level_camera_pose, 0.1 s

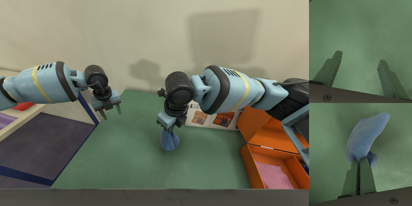R 64 373 231, 0 100 3, 75 -2 66, 2. L -211 401 332, 0 100 -1, 86 1 51, 60. Base. Head 0 44. Camera 550, 0 70 72, 100 0 0
R516593308500600503575498566002 L447600333500600499586501551060 B500500500 E500500

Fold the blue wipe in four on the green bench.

R517587308499600502575499566003
